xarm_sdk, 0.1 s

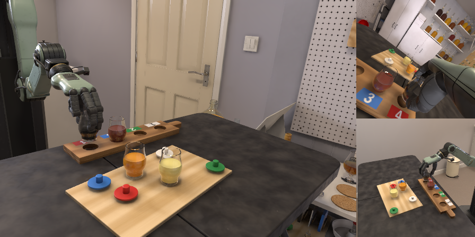R 581 -81 1018, 35 -5 -94, 92 -15 35, 49, tips 19 18 149, 31 86 150, 8 86 150, -13 51 68. Camera 1181 -499 1293, -54 77 -32, 80 59 7
arm.set_servo_cartesian([581.1, -80.7, 1018.4, 159.3, -0.3, 80.8])
arm.set_gripper_position(364)
arm.move_thumb(18.9, 17.8, 148.8)
arm.move_index(30.5, 86.1, 150.0)
arm.move_middle(8.2, 86.2, 149.5)
arm.move_ring(-13.5, 50.8, 68.0)

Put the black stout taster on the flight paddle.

arm.set_servo_cartesian([580.1, -81.0, 1006.3, 159.4, -0.3, 80.8])
arm.set_gripper_position(254)
arm.move_thumb(19.6, 32.4, 146.9)
arm.move_index(29.7, 79.5, 148.8)
arm.move_middle(8.2, 80.8, 147.9)
